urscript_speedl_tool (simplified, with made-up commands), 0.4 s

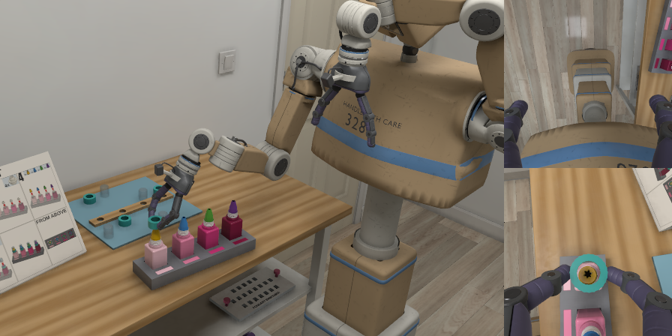R -191 800 1306, -45 84 -31, -56 0 83, 33, tips 0 -24 146, 0 25 146. L 228 464 1171, 0 100 0, -72 0 70, 126, tips 0 75 146, 0 -74 147. Base. Camera 973, 3 44 90, 100 -7 0

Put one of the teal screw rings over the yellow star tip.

right: speedl(in_tool([-0.031, 0.000, 0.052, 0.00, 0.00, 0.00]), a=5)
right: rq_move(219)
right: set_thumb([0.000, 0.000, 0.000])
right: set_index([0.000, 0.000, 0.000])
left: speedl(in_tool([0.000, 0.000, 0.000, 0.00, 0.00, 0.00]), a=5)
left: rq_move(0)
left: set_thumb([0.000, 0.000, 0.000])
left: set_index([0.000, 0.000, 0.000])
set_base([0.000, 0.000, 0.000])
